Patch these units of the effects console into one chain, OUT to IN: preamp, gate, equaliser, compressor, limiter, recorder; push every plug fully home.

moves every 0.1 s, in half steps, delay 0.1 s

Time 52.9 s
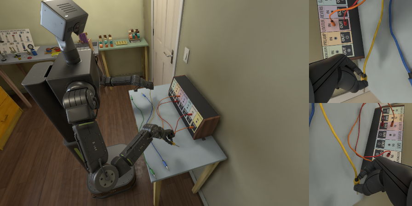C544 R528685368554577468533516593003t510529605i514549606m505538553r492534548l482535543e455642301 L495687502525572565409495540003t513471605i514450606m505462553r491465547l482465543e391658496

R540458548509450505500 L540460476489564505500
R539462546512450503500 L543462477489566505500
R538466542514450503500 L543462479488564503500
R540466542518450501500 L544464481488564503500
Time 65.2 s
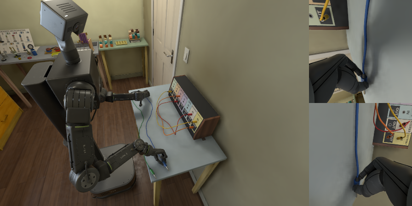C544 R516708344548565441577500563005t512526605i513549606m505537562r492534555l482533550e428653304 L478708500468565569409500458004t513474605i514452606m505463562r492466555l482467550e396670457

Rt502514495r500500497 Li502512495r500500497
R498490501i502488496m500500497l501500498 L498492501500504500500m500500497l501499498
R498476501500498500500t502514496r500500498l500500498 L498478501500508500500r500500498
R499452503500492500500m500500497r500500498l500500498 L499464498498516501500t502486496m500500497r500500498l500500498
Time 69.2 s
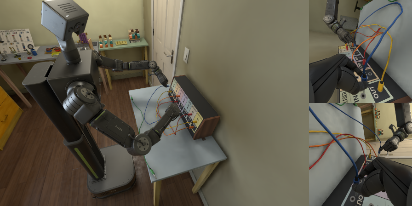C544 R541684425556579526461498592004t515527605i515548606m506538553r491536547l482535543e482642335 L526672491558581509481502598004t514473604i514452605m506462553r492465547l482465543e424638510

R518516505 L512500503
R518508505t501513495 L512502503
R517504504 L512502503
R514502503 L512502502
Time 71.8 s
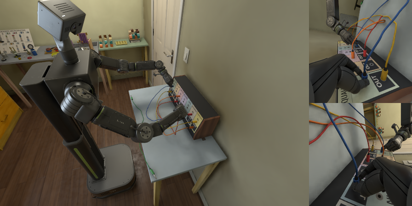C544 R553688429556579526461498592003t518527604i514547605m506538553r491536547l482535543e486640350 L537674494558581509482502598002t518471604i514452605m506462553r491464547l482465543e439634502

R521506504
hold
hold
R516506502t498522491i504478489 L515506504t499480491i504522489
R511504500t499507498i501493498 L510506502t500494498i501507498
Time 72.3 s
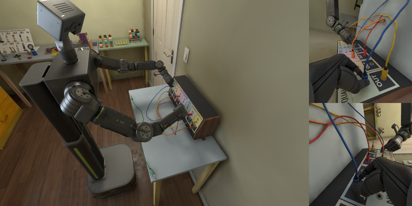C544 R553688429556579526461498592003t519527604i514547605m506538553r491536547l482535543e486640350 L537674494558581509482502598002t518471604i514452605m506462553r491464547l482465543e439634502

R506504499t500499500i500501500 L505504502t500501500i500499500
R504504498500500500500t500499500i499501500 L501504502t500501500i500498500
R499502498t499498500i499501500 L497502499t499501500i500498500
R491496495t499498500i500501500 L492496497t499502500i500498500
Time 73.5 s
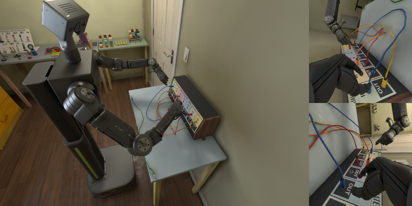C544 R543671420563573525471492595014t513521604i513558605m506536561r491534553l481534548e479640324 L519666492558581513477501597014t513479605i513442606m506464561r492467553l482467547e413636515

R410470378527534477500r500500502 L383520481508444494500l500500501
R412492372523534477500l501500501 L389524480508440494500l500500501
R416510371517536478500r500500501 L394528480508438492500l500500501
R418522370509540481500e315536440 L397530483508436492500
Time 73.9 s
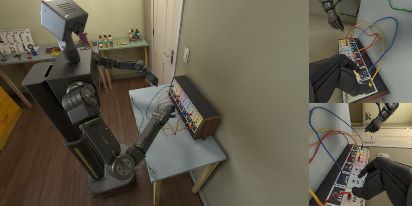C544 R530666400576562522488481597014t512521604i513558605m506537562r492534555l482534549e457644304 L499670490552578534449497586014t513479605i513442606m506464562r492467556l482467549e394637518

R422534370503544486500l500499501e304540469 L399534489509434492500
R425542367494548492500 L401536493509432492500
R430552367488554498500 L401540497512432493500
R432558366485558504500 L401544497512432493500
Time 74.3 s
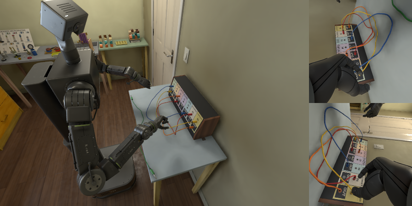C544 R518670380583556505509478597014t512521604i513558605m506537562r492534555l482533550e427649300 L483675488540574554422497562014t513479605i513442606m506464562r492467556l482467550e378646507

R435564369481562512500 L402548499513430494500
R436566371481564517500 L403552498511430495500
R439572374483564521500 L404556500511430495500
R441576377483564522500 L409558500511432495500
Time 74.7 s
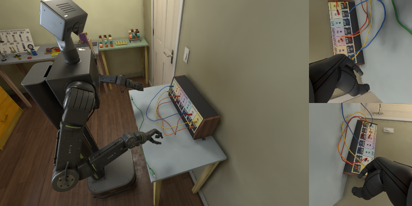C544 R508680358576560474541488590014t512521604i513558605m506537562r492534555l482533550e401652309 L467683488519570569404498529014t513479605i513442606m506464562r492467556l482467550e365656488

R445576388486558519500 L418558501511438495500
R452572403491550515500 L430556500510446498500
R462562423493534509500 L445554500508460499500
R470552441 L461548501506474499500
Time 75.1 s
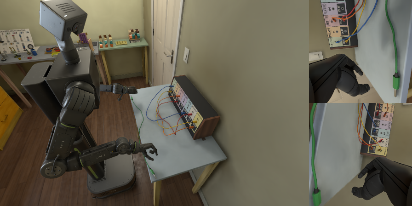C544 R499691340559564450567497575014t512521604i513558605m506537562r492534555l482533550e389653321 L453691489497566575400500496014t513479605i513442606m506464562r492467556l482467550e358659470

R481540460 L477538503503486501500
R488528477 L491528504
hold
L501508502500498500500
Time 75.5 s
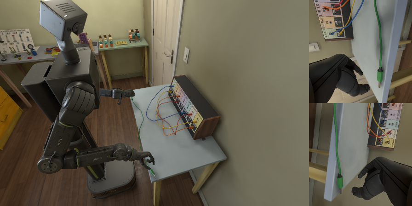C544 R496697334555564446570500571014t512521604i513558605m506537562r492534555l482533550e387652322 L449697489490564576401500487014t513479605i513442606m506464562r492467556l482467550e357659467

hold
hold
R500502500
hold
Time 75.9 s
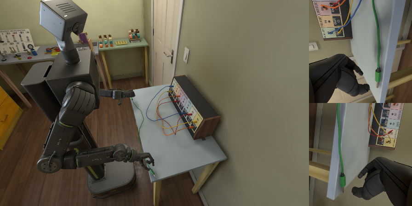C544 R496698333555564446571500571014t512521604i513558605m506537562r492534555l482533550e386652323 L449698489489564576401500486014t513479605i513442606m506464562r492467556l482467550e358659467

hold
hold
R501502502 L503502501
hold
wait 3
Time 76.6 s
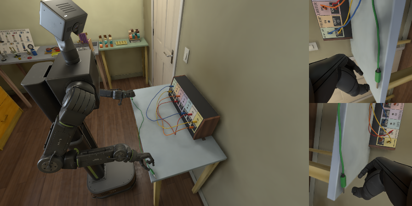C544 R496698333554564446571500571014t512521604i513558605m506537562r492534555l482533550e387652323 L449698489489564576401500486014t513479605i513442606m506464562r492467556l482467550e358660467

R501508497 L500508500
R502518495 L500520500500502500500
R502536495 L501536502
R502548495501502502500 L501548502
R501548497 L500548500
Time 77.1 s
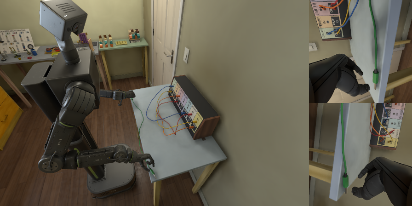C544 R496702333554564446571500571014t512521604i513558605m506537562r492534555l482533550e387654324 L450702489490564576401500487014t513479605i513442606m506464562r492467556l482467550e358660467

R500538500 L500540500
R500524500 L500524500
L500512500
hold
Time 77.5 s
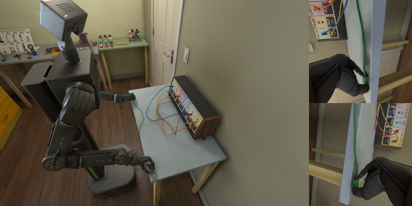C544 R496708332554564445571500570014t512521604i513558605m506537562r492534555l482533550e388655326 L450708489490564576401500487014t513479605i513442606m506464562r492467556l482467550e359660466

hold
hold
Rt500504500i499497500 Lt500494500i500506500
hold
Rt500504500 Lt500494500i500506500
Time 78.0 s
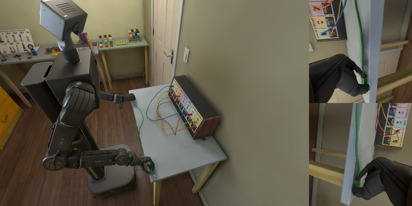C544 R496708332553565445571500570011t512523604i513557605m506537562r492534555l482533550e388655326 L450708489490564576401500487010t513477605i513445606m506464562r492467556l482467550e359660466

Rt500503500i500497500 Lt500495500i501506500
Rt500503500 Lt500495500i501506500
Rt500503500i500497500 Lt500498499i500503499
Rt500503500i500497500 Lt501493497i501507497m500500499r500500499
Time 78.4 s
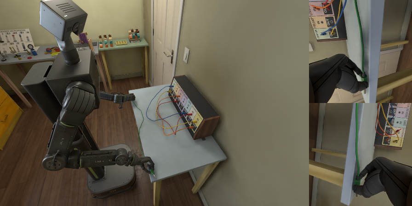C544 R496708332553565445571500570006t513527604i513554605m506537562r492534555l482533550e388655326 L450708489490564576401500487004t513473605i513449606m506464562r492467556l482467550e359660466

Rt500503500i500497500 Lt501488495i502512495m500500497r500500497l501500498
Rt500501500i500499500 Lt501485495i502513495
Rt501505498i501495498m500500499r500500499l500500499 Lm500500497
Rt501510497i502490497m500500497r500500497l501500498 Lm500500497r500500498l500500498
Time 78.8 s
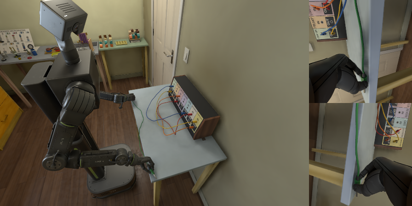C544 R496708332553565445571500570004t513528605i513553605m506537562r492534555l482533550e388655326 L450708489490564576401500487002t513472604i513450605m506464560r492467553l483467548e359660466

Rt501512496i502488496 Lr500500498
R500490500m500500497l501501498 L500492500m500500497r500500498l500500498
R501474502t501512496m500500497r500500498l501500498 L500478500
R506454515500494500500r500500498 L510458498498508501500t502487496m500500497r500500498l501499498
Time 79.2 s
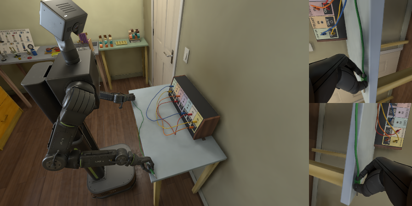C544 R496708332553565445571500570002t513529604i513551605m506537559r492534553l482533548e388655325 L450707489490564576401500487002t513472604i513450605m506463556r492467551l482467546e359660466

R515434535502482499500m500500497r500500498l500500498 L525438493496522502500
R528422560504470498500 L544426490494538502500
R540416583506458498500m500500497r500500498l500500498 L564418486493548503500m500499498r500499498l500499499
R546416598507452497500 L576418485493554505500
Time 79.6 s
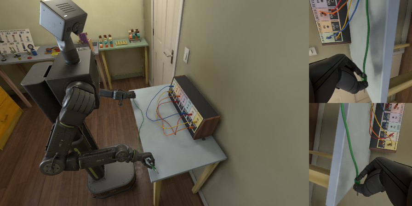C544 R499697339559565452564499577002t513529604i513551605m506537556r492534550l482533545e393652315 L454698488499566575400499500003t513472604i513450605m506463554r492467549l483466544e360659474

R550420607507448497500 L586418483492556506500
R555422612509446496500t502512496m500501498r500501498l500501499 L590422481492558506500r499499499l499499499
R555426613509446496500 L592424482491560504500
R558428614510446498500e655476446 L594428481491560504500
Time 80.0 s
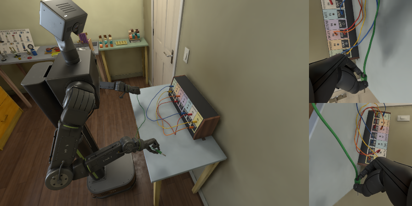C544 R508684357571565473540495592003t512529604i513551605m506537553r492534548l482533544e412649302 L469685485520569569405496531003t513472604i513450605m506462553r492465548l482465543e370657489

R559430616510448502500 L597430482491558504500
R559432616509450505500 L600432483489558505500r500499499
R561436615506452508500 L602436484490558507500
R561438617501454513500 L602438484490558507500
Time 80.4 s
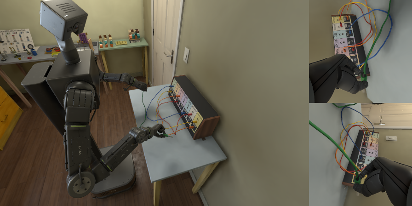C544 R518673377575566497513490599003t513529604i513551605m506538553r492535548l482534544e439646299 L485674482539573556420496560003t513472604i513450605m506462553r491465547l481465543e387651504

R564442618497456514500e664476551 L604442484489558505500
R566444622496456515500e652484576 L607444485489558505500
R565448626494456516500 L608450484489558505500
R564456629492456517500 L611458485488558503500
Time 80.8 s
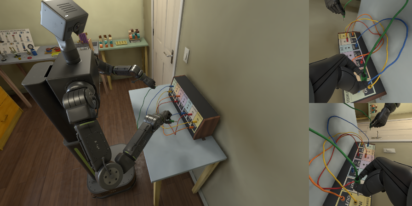C544 R528665396568572513490492599003t513529604i513551605m506538553r492535548l482534544e464643309 L503666478551577538444497583003t513472604i513450605m506462553r491464547l481465543e405643512

R566466633489456516500 L615470483488558503500
R560486624490460513500 L606494483490554502500
R548514608491468510500 L587522484492544501500
R533536577494480507500 L558544488494530501500
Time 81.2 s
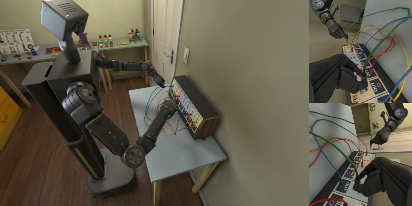C544 R538662417557579522468496595003t513529604i513551605m506538553r492535548l482534544e481640329 L521663475557580516472500596003t513472604i513450605m506462553r491464547l481465543e423639510

R517548545 L531550491496516500500
R506546519 L510546493
R501536506500498500500 L501534497
R498524501 L499522498
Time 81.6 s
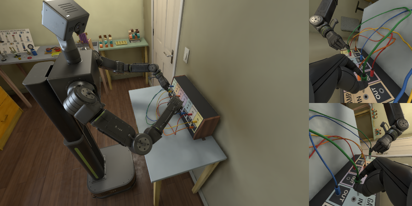C544 R541669425554581524462497592003t513529604i513551605m506538553r492535548l482534544e483641336 L527671474558581508482503598003t513472604i513450605m506462553r491464547l481465543e426641506

hold
hold
hold
hold
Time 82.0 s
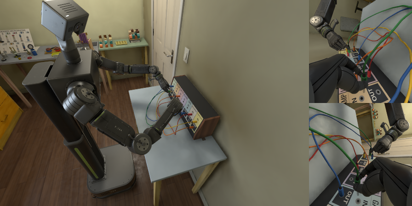C544 R541672425553581524462498592003t513529604i513551605m506538553r492535548l482534544e482642336 L527673474558581508482503598003t513472604i513450605m506462553r491464547l481465543e426641505

hold
hold
L497498499
R497496497 L495496498
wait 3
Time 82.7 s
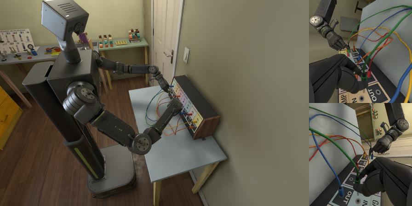C544 R541671425554581525462497592003t513529604i513551605m506538553r492535548l482534544e482642336 L527673473558581509482503598003t513472604i513450605m506462553r491464547l481465543e426641506

hold
R502498499 L497510499
R505500502 L495522498
R510500502 L494538496501502497500
R512502503500502500500 L494548496
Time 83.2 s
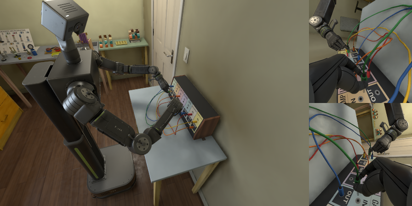C544 R542672425554581524462498592003t513529604i513551605m506538553r492535548l482534544e483642337 L526675473559581508482503598003t513472604i513450605m506462553r491464547l481465543e426642505

R513502505 L497554499
R513502505 L502554499501500497500
R512500503 L510542502
R512500502 L517530504
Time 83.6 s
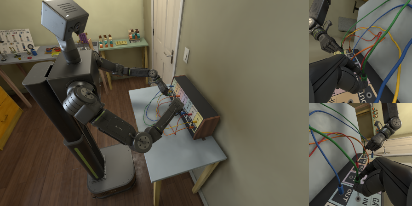C544 R544672426554581524462497593003t513529604i513551605m506538553r492535548l482534544e484641339 L527684473560580508483502599003t513472604i513450605m506462553r491464547l481465543e425645502

R512500502 L519516503
R512502503 L519508503
R512502503 L515504504
R512502503 L512502503
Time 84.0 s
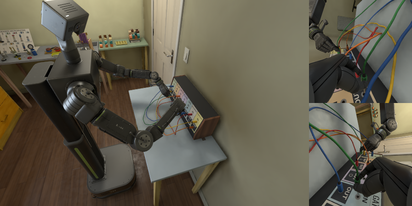C544 R547673426554581524462497593003t513529604i513551605m506538553r492535548l482534544e484641341 L530687474560580509483502599003t513472604i513450605m506462553r491464547l481465543e428645500

R512500503 L512502503
R510500502 L510500502
R507500501 L507498501
Rt503512496r500501499l500501499
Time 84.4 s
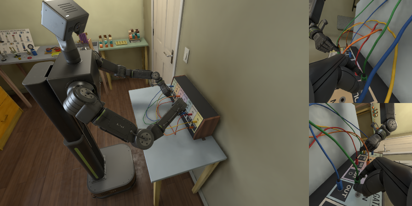C544 R549673427554581524462498593003t513529604i513551605m506538553r492535548l482534544e485640342 L532687475560580509483502599003t513472604i513450605m506462553r491464547l481465543e430645499

hold
R497498499
hold
hold
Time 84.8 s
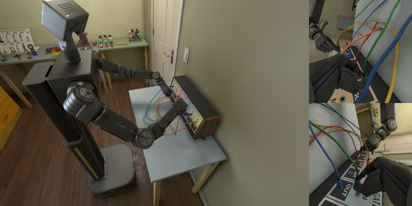C544 R549673427554581524462498593003t513529604i513551605m506538553r492535547l482535543e485640342 L532687475560580509483502599003t513472604i513450605m506462553r491464547l481465543e431645499

R500500500t503520492i503482493m500500501l500500501 L500500500t503479491i504520491m500500501r500500501
R504500500t504529485i505474486 L504500500t505470485i506528485
R510500502i505473486 L510502502i506529484
R517502504t504529485i506472485 L517502504t504470485r500499500
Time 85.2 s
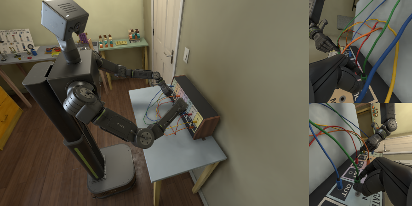C544 R550673427554581524462498593001t514531604i513551605m506538553r492536547l482535543e486640343 L533687475560580509483502599002t513471604i513451605m506462553r491464547l481465543e432644498

R519502505m500500499r499501500l500500499 L520502507m500500499
R522504506 L523502508
R527506508 L528506510
R533508510 L532508508
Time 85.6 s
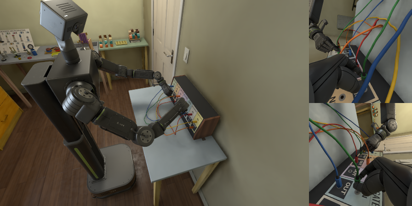C544 R552673428554581524462497592001t514531604i513551605m506538553r491536547l481535543e487639347 L535688476560579508483502599002t514470604i514451605m506462553r492464547l481465543e435643496

R532508508 L533508510
R534508507 L534508509
R536510508t500528486 L537510510
R538512508 L537512510
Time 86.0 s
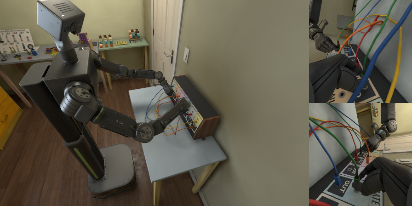C544 R554674429553581524462497592001t518531604i514550604m506538552r491536547l481535542e488638350 L537688476560580508484502599001t518470604i514451605m506462553r492464547l481465543e439642494

hold
R521506504
hold
hold
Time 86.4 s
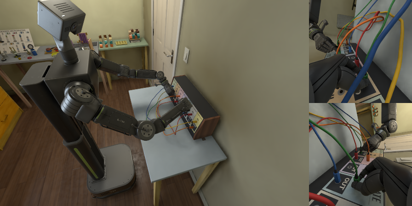C544 R556674429553581524462498592001t519530604i514549604m506538552r491536547l481535542e489637352 L539688477560580508484502599001t518471604i514451605m506462553r492464547l481465543e441641493

hold
R514506503t498516494i502486495 L515506504t499484494i502516494
R509504501t499500500i500499500 L510506502t499500500i500501500
R506504499t500499500i500501500 L505504502t500501500i500499500
R503502497t500499500i500501500 L500504500t500501500i501498500
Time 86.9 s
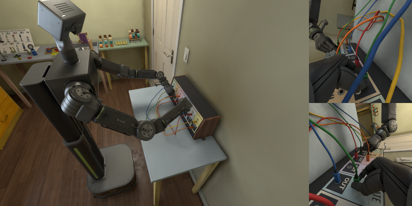C544 R557674429554581524462498593004t519528604i513551604m506538552r491536547l481535542e488637351 L540689477560580509483502599004t519472604i513450605m506462553r492464547l481465543e440642493

R497500497t499498500i500501500 L495502498t499502500i500498500
R489494494t499497500i500502500 L488494497t499502500i500498500
R483482492t497489500i500510500m500499504r500498502l500499503 L482480495t497509500i499491500m500501504r500502502l501502502
R482470493t496485500i500519500m500498506r500499502 L479464496t496513500i499485500m500501506r500501503l500501502
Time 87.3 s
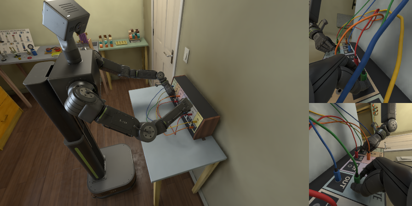C544 R557674429554581524462498593010t518524604i513555604m506537553r491536547l481535543e488638349 L540688477560580509483502599009t518476604i513446605m506463553r492464548l481465543e438643495

R476452489t496484500i500518501m499499507r500498506l501499505 L471442497t496516500i499483500m499501507r500502505l500501503
R469436483t497489500i500509501m499500505r500500504l501499502 L456422499i500489500m499500505r500501503
R452428469t498494500m500501504r500500502 L437406501t498507500i500495500m500500504r500500502l501502503
R437426455t498498500r500500502l500500501 L420398506r500500502l501501503
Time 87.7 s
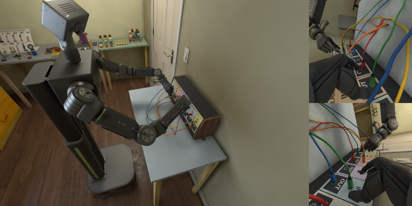C544 R552665427554581524463498593033t514509604i513571605m505536561r491535552l482533547e488637342 L534678477560579509483502598032t514491604i513430605m505464561r492466552l481467546e431641502

R425434441l500500502 L406398510
R420444434m500500501 L400402510t499500500m500500501r500500502
R422458436r500500502 L404414511l500500502
R431468440l501500501 L413426511r500500501
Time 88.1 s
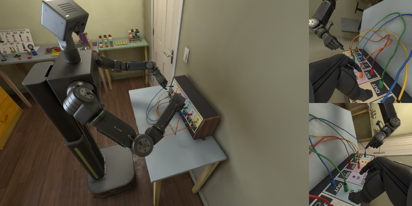C544 R540656417554580524463498593033t513508604i513571606m506537562r491534554l481533549e484637328 L518662479560579509482502598033t513492604i513430605m506464562r492466554l482467549e419637512

R444478450 L429442511
R455484461 L445454508r500501501
R468490472l500500501 L461468506
R479494481 L475480502
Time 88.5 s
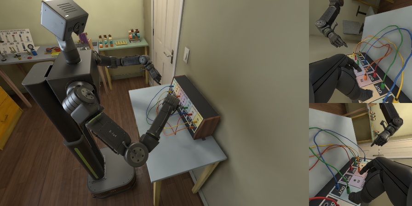C544 R532653410554581524463497593033t513508604i513571606m506537562r491534555l482533550e480636319 L509653480560579509483502598033t513492604i513430605m506464563r492466555l482467550e410633518

L485490500
hold
hold
R497498499 L498498501
